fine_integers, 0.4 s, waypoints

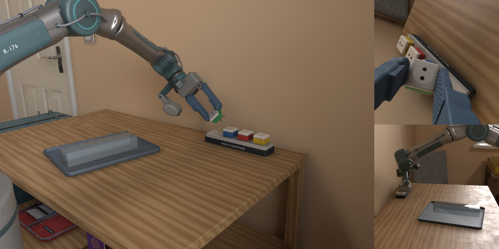R 715 -306 875, -11 -71 -69, -3 70 -72, 37. Base. Camera -248 -686 1152, 87 41 -28, 43 -90 -2
71495,-30572,87537,-315,-27873,11772,3683,0,0,0

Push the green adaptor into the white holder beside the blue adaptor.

72139,-30814,88178,6683,-25196,9888,2717,12,-2,0
